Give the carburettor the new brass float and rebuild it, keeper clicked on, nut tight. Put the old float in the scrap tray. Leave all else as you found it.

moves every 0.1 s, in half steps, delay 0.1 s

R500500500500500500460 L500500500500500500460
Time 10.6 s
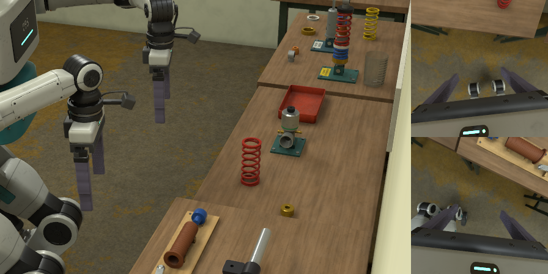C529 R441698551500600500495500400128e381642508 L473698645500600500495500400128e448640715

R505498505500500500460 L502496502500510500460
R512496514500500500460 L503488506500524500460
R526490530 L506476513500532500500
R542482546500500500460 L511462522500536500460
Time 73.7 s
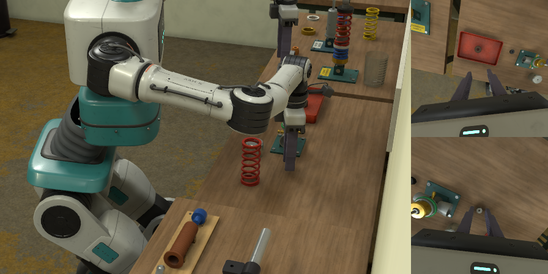C529 R555728624500600500500500400034e523654557 L558692714500600500507500400046e501641761

hold
hold
R500500500500500500467
hold
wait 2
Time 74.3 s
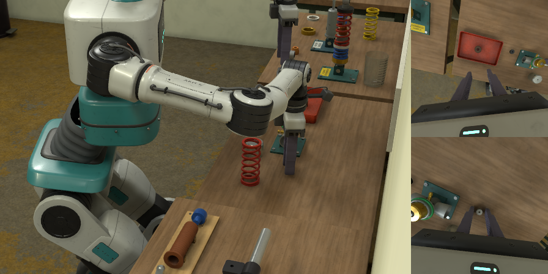C529 R555730624500600500500500400034e522655557 L558692714500600500507500400046e501641761

hold
hold
hold
hold
R500488500
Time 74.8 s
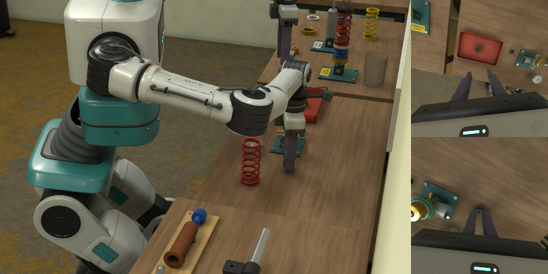C529 R555730624500600500500500400016e522655557 L558692714500600500507500400046e501641761

R500474500
R500452500
R500432502
R500416512
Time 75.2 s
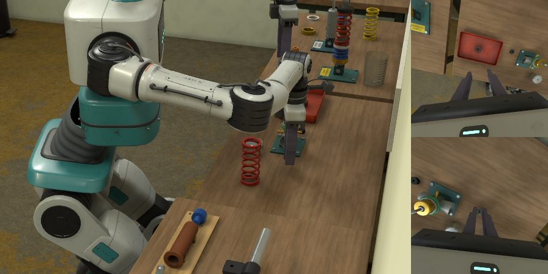C529 R555722624500600500500500400016e523652556 L558692714500600500507500400046e501641761

R502414527
R505424549
R509440570
R509454584
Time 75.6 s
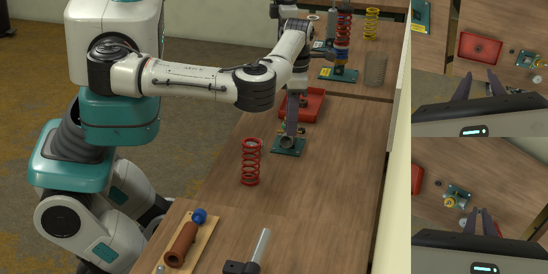C529 R555705632500600500500500400016e525643562 L558692714500600500507500400046e501641761

R508464588
R509478580
R509490566
R505506541
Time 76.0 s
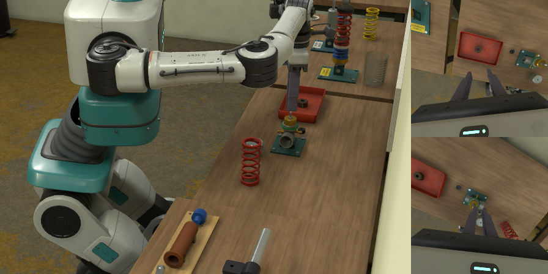C529 R557698650499600500500500400016e528639580 L558692714500600500507500400046e502641761

R502516516
R502514502
hold
hold
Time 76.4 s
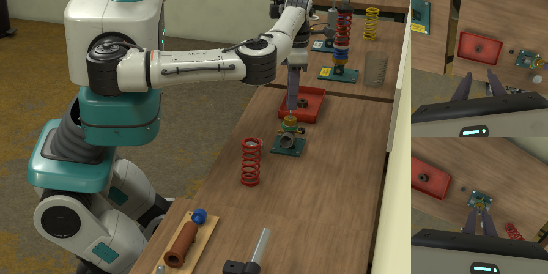C529 R558700654500600500500500400016e527639586 L558692714500600500507500400046e501641761

hold
R500508500
R500514500
R500518500
R500520500
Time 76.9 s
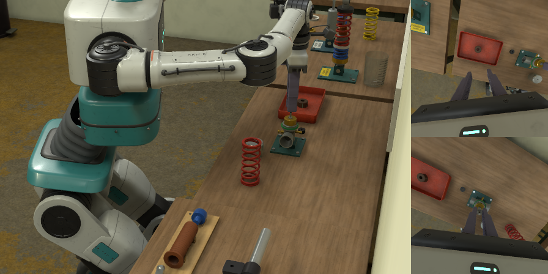C529 R558702654500600500500500400016e527640585 L558692714500600500507500400046e501641761

R500522500
R500520500
R500516500
R500512500
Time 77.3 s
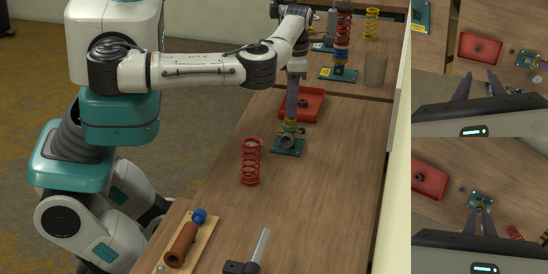C529 R558706654500600500500500400016e528642585 L558692714500600500507500400046e501641761

hold
hold
R500512500
R500520500
R500526500
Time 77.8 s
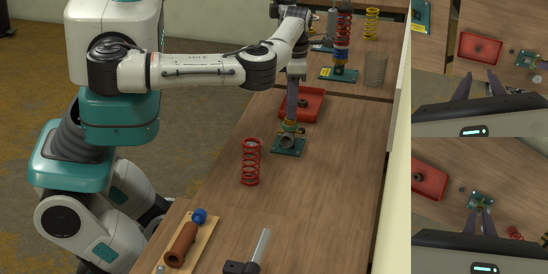C529 R558707654500600500500500400016e528643585 L558692714500600500507500400046e501641761

R500530500
R500532500
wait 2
R500536500
R500540500
R500544500
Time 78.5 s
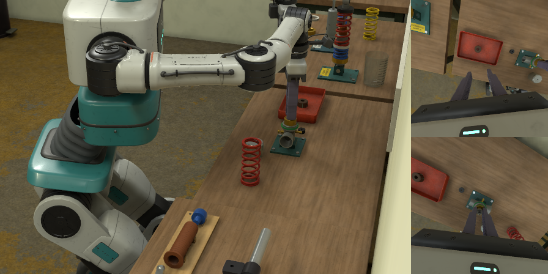C529 R558707654501600500500500400016e528643585 L558692714500600500507500400046e501641761

R500544500
hold
hold
R500534500
R498522500
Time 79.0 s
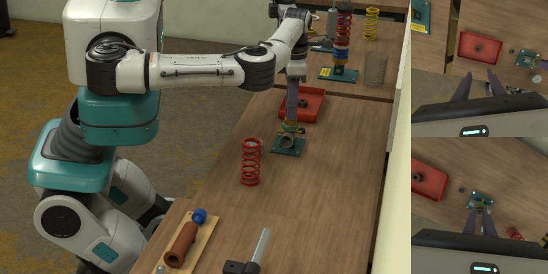C529 R558708654501600500500500400016e528643585 L558692714500600500507500400046e501641761

R498510500
R500500500
R500498500
L500498500
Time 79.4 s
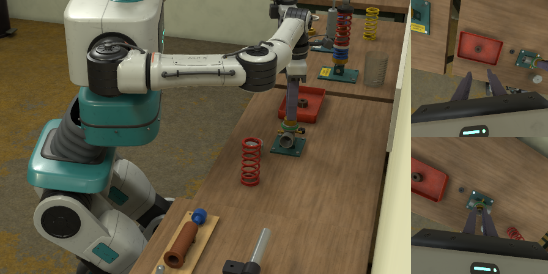C529 R558708654500600500500500400016e528643585 L558692714500600500507500400046e501641761

hold
hold
R500506500
R500514500
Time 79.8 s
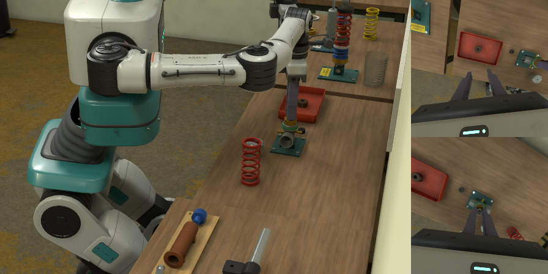C529 R558708654500600500500500400016e528643585 L558692714500600500507500400046e501641761

R500518500
R500524500
R500526500
hold
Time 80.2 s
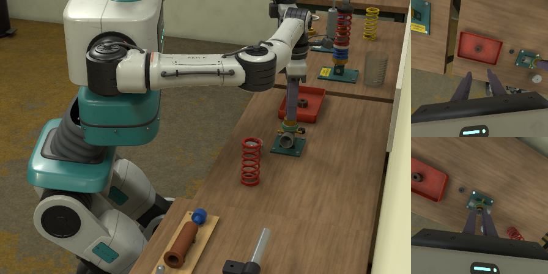C529 R558708654501600500500500400016e528643585 L558692714500600500507500400046e501640761

hold
R500530500
R500534500
R500540500
R500544500
hold
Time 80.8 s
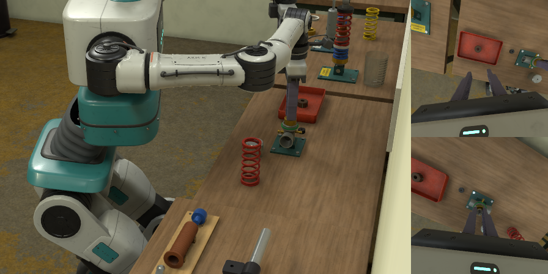C529 R558708654501600500500500400016e528643585 L558692714500600500507500400046e501641761

hold
R500534500
R498522500
R498510500
R500502500
R500500500
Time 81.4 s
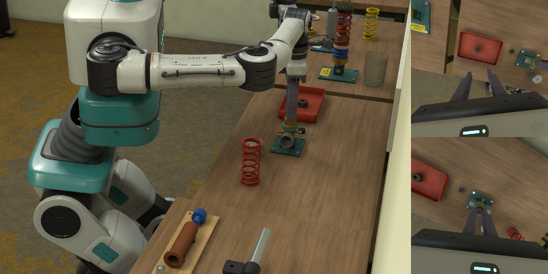C529 R558708654501600500500500400016e528643585 L558692714500600500507500400046e501641761

hold
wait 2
R500500500500500500510
hold
hold
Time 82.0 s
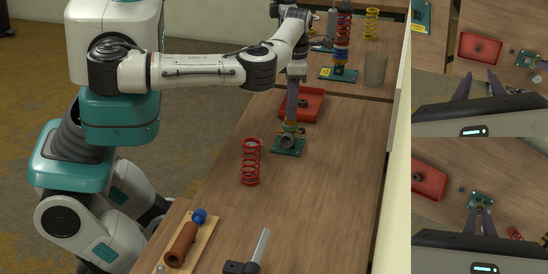C529 R558708654500600500500500400016e528643585 L558692714500600500507500400046e501641761

hold
R500498500
R500494500
R500488500
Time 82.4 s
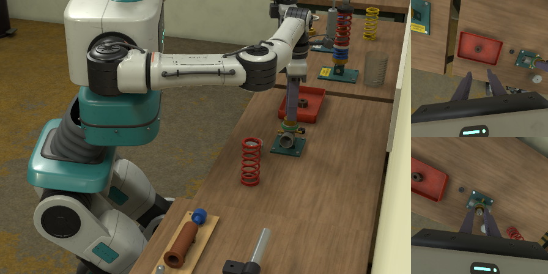C529 R558708654500600500500500400026e528643585 L558692714500600500507500400046e501641761

R498484500
R498484500
R500492498
hold
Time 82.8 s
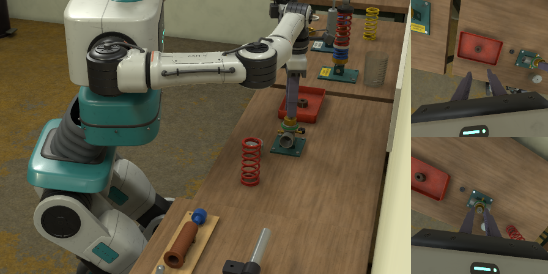C529 R558704654500600500500500400026e528641585 L558692714500600500507500400046e501641761

R500500500
R500500500500500500483
hold
hold
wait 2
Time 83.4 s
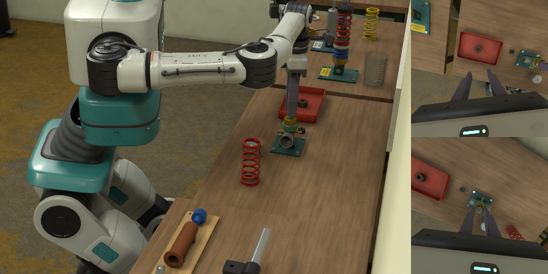C529 R558704654500600500500500400022e528641585 L558692714500600500507500400046e501641761

hold
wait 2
R500506500
R500512500
R500514500
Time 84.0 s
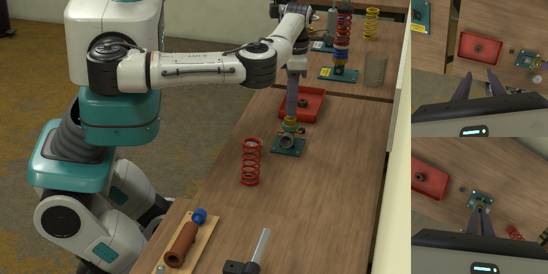C529 R558705654500600500500500400008e528641585 L558692714500600500507500400046e501641761

R500520500
R500526500
R500534500
R500538500
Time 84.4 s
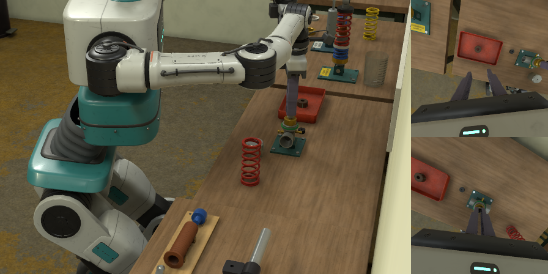C529 R558705654501600500500501400008e528642585 L558692714500600500507500400046e501641761

R500544500
hold
hold
hold
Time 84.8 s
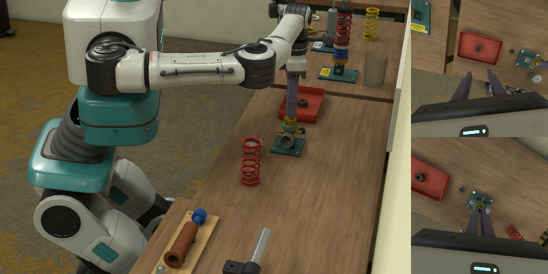C529 R558705654501600501500501400008e528642585 L558692714500600500507500400046e501641761

R500532500
R500520500
R500510500
R500500500500500502519
R500498502
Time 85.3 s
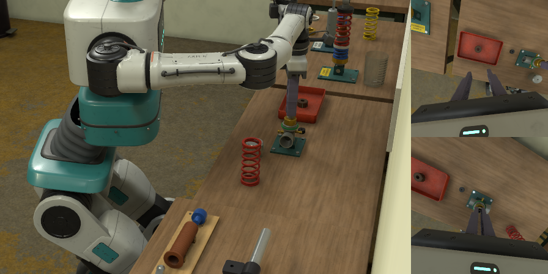C529 R558705654500600500500500400008e528642585 L558692714500600500507500400046e501641761

hold
hold
hold
hold
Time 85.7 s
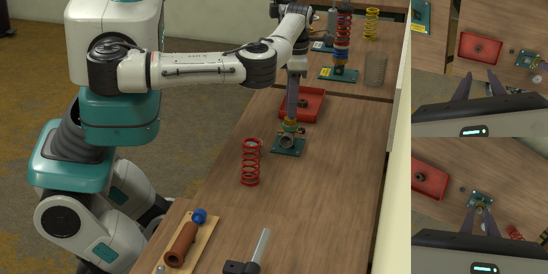C529 R558705654500600500500500400027e528642586 L558692714500600500507500400046e501641761

hold
R500504498
R500508498
R500512500
R500510500
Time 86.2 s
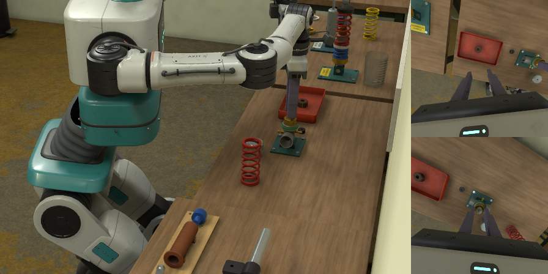C529 R558706654500600500500500400027e528642585 L558692714500600500507500400046e501641761

R500506500
hold
hold
R500500500500500500486
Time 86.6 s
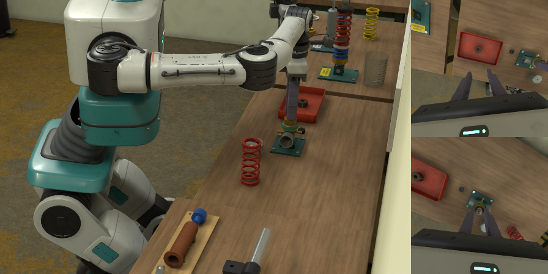C529 R558707654500600500500500400027e528643585 L558692714500600500507500400046e501641761

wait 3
R500500500
R500500500500500500496
hold
hold
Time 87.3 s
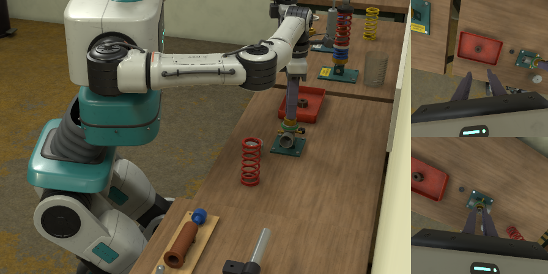C529 R558707654500600500500500400017e528643585 L558692714500600500507500400046e501641761

R500498500
hold
hold
R500496500500500500515
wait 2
R500498500 L500500500
hold
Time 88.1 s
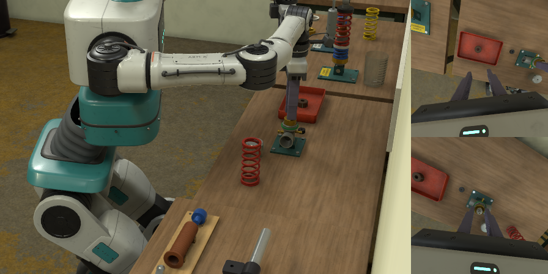C529 R558706654500600500499500400032e528642585 L558692714500600500507500400046e501641761

hold
R500496500
R500486500
R496468497500500500540
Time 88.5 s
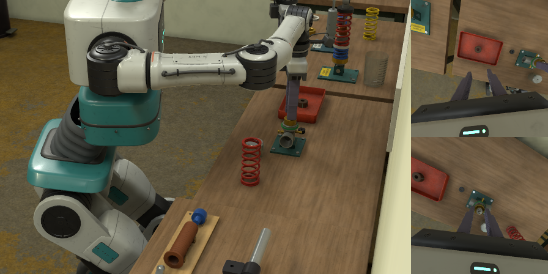C529 R558706654500600500500500400032e528642585 L558692714500600500507500400046e501641761

R489450494500500500540
R472462486500500500540
R445500476500500500540
R428530468500500500520
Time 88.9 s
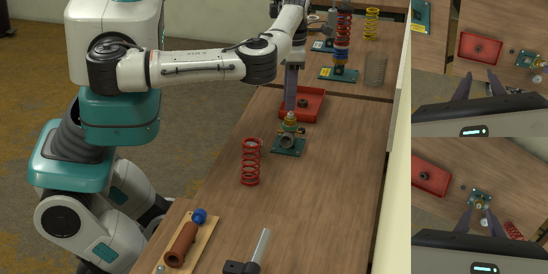C529 R555698653500600500500500400053e528638583 L558692714500600500507500400046e501641761

R422542463
R430548468
R445550476
R464546485
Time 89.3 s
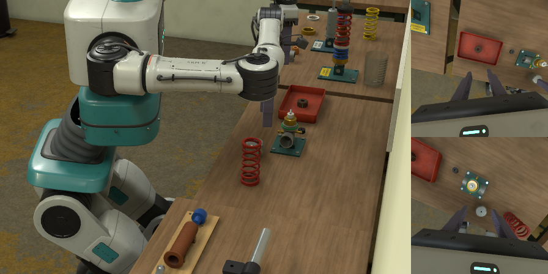C529 R539706646501600501499501400073e527643571 L558692714500600500507500400046e501641761

R483534492
R494520497
R498508500
R500502500
